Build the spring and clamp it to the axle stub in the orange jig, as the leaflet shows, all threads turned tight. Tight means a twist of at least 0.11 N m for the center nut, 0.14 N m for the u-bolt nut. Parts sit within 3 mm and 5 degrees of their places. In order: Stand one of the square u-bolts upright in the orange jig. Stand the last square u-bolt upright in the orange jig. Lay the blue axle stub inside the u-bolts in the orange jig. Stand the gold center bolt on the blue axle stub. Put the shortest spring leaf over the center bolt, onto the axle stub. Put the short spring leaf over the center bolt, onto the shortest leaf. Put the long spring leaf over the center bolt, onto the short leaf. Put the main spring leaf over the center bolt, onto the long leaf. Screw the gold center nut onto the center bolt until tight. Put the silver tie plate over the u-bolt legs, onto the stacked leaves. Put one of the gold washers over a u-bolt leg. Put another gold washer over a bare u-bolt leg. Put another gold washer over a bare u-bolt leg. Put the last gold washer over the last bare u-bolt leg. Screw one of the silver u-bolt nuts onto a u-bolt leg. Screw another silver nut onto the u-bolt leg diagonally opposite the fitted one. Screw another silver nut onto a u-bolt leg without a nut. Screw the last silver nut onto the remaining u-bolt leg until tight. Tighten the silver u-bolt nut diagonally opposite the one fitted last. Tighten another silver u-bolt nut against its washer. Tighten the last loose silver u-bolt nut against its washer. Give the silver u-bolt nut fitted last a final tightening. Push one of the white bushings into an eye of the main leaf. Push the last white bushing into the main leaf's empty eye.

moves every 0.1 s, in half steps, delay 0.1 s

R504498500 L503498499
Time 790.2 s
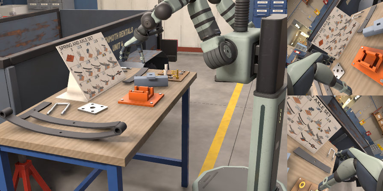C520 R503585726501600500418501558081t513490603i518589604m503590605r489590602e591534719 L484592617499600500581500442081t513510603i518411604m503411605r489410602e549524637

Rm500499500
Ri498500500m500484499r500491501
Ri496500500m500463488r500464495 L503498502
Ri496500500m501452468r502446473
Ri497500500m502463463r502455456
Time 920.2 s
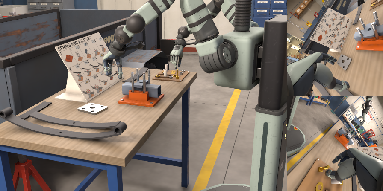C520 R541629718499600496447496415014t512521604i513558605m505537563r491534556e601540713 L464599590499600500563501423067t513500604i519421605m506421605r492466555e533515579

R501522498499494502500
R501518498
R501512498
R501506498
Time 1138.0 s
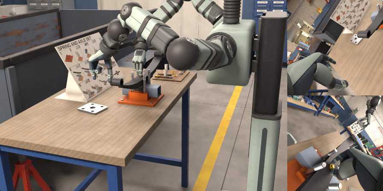C520 R492617642500600496473497404003t505529603i515550605m506538553r492535548e550526680 L459587538499600501581502441039t512496604i512425606m505464562r492467555e524555481

R501502503500502500500
R500502504500506500500
R498502503500510500500t516526489i504478490
hold
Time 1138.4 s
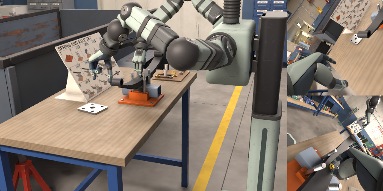C520 R492617642500600496472497404003t505528603i514550605m506538552r492536547e551526680 L459587538499600501581502441039t512496604i512425606m505464562r492467555e524555481

hold
hold
R500502504500508500500
R500502504500512500500t517526488r500501500
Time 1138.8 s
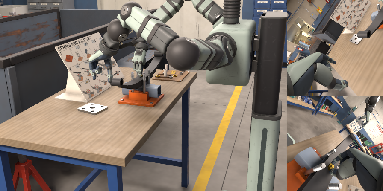C520 R492617642500600496469497405003t506528603i514550605m506538552r492536547e551526681 L459587538499600501581502441039t512496604i512425606m505464562r492467555e524555481

hold
hold
R500504504500508500500
R497502505500512500500
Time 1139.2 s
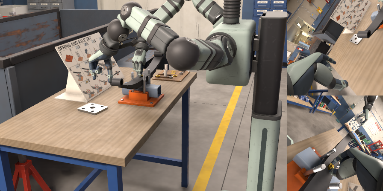C520 R492617642500600496465497406003t506528603i514550605m506538552r492537547e551525681 L459587538499600501581502441039t512496604i512425606m505464562r492467555e524555481

R500504504500508500500
R511502498t510523490i504479490
hold
hold
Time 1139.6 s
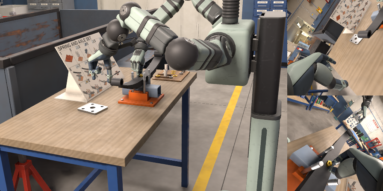C520 R490617643499600497460496408000t514531603i513549605m506538552r492537547e552525681 L458588538499600501581501441039t512496604i512425606m505464562r492467555e524556481

R513498494t506517493i503484493
R513494494t502506498i501494498
R513490494t500500499i500501500
R512488496t501500500
R512488496t502500500
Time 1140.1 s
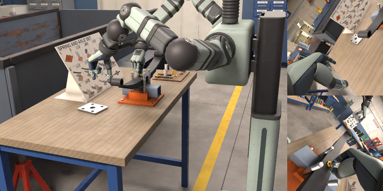C520 R490617643499600497460497408001t513530604i513550605m506538552r492537547e552524681 L458588538499600501581501441039t512496604i512425606m505464562r492467555e524556481

R509494497t502499500i500501500
R508498498t501497500i500503500
R508500498t499492500i499508500m500500502r500499503
R508500498t498491501m500499506r500498505
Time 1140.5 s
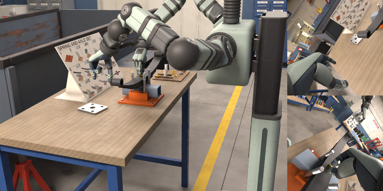C520 R492615642500600497461497408003t514529603i513551605m506538552r492537547e553523681 L459587538499600501581502441039t512496604i512425606m505464562r492467555e524555481

R508500498498500499500i499506501m499499507r500498506
Rm499499506r500498505
R504500500m500500504
Rt500499500m500499503r500500502
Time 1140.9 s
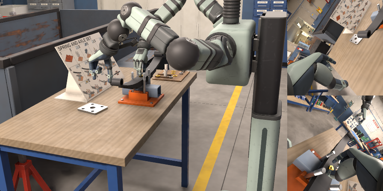C520 R493615641500600496461496408015t513521604i512559606m505537559r492534553e554523681 L459587538499600501581502441039t512496604i512425606m505464562r492467555e524555481

Rm500500502
Rr500500501
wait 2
R498506503t500501500m500500501
R496512507501498503500
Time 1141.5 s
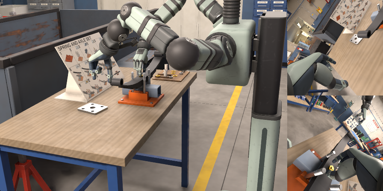C520 R493615641500600496461496408015t513520604i512559606m505536562r492534555e554523681 L459587538499600501581502441039t512496604i512425606m505464562r492467555e524555481

R497508505501494503500
R498498503502486501500
R501494503500464500500
R502494501500442500500
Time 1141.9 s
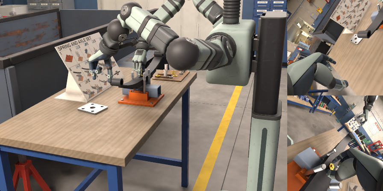C520 R492617642500600496465497406014t513521604i512559606m505536562r492534555e552525681 L459587538499600501581502441039t512496604i512425606m505464562r492467555e524555481

R502498501500432500500
R502504501500432500500
R502504501500452500500
R504502500500476500500
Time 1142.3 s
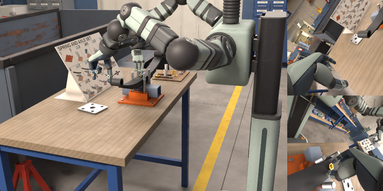C520 R492617642502600496515496401014t513521604i512559606m505536562r492534555e545530677 L458588538499600501581501441039t512496604i512425606m505464562r492467555e524555481

R504500500500490500500
hold
hold
Ri500499500
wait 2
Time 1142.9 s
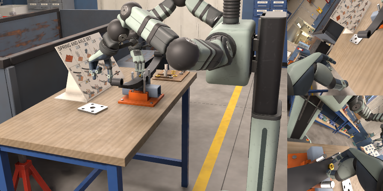C520 R492617642502600496522496402014t513521604i512559606m505536562r492534555e542532676 L459587538499600501581502441039t512496604i512425606m505464562r492467555e524555481

R506504502499500502500t499502500i500495499
R508506503t500504500i501493499
Ri500494500
Ri500496500
R504506500498502499500t501504500i499501500
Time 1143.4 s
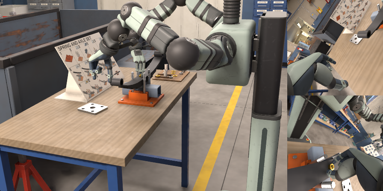C520 R492617642501600496522496403011t511522604i513554605m505536563r492534555e543531676 L459587538499600501581502441039t512496604i512425606m505464562r492467555e524555481

Rt501504500i500501500
Rt501505500
R502506501500502500500t501505500
R503506499500506500500t501505500
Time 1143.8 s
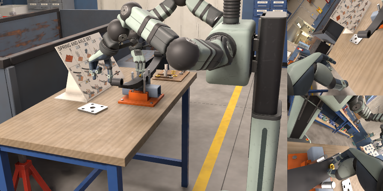C520 R493617642501600496521496402008t512525604i513554606m505536563r492534555e543531676 L459587538499600501581502441039t512496604i512425606m505464562r492467555e524555481

R503506499498514499500t500505500
R504508500498532499500t500502499i500497499
R503508499498546499500t502511496i502488496m500500498r500500499
R504508500498536499500t503520492i503479492m500500497r500500497
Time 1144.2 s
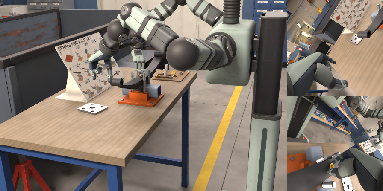C520 R492617642500600496510496401006t512527605i513554606m505536563r492534555e545530677 L459587538499600501581502441039t512496604i512425606m505464562r492467555e524555481

R504506500t505527489i505474489
Ri505476489m500500497
Rt507525489m500500497r500500498
R502506501498506499500r500500498
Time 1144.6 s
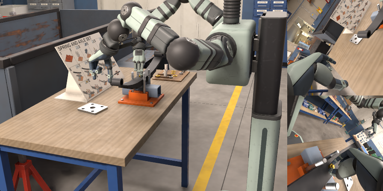C520 R492617642500600496494496400003t510528604i513551605m505537560r492534553e547528679 L459587538499600501581502441039t512496604i512425606m505464562r492467555e524555481

R502506501498530499500m500500497r500500498
R503506499500552500500
R502504501499542502500t508525489m500500497r500500498
hold
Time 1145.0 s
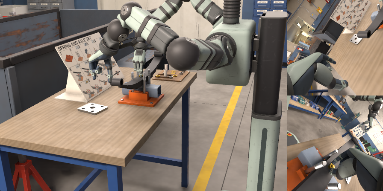C520 R493617642500600496476496403003t507528603i513551605m505537556r492534551e550526680 L459587538499600501581502441039t512496604i512425606m505464562r492467555e524555481

Rt513525489i504478490m500500498r500500498
R501504503500502500500
R501504503
Rt514525489m500501499r500501499
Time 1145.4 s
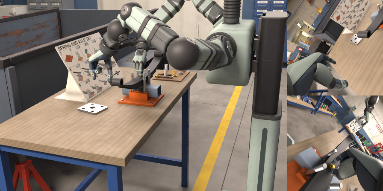C520 R493617642499600496469496405003t506528603i514550605m506537554r492534549e551525680 L459587538499600501581502441039t512496604i512425606m505464562r492467555e524555481

R499504502500506500500
R499504502500510500500
hold
R501504503498504499500t514525489r500501499
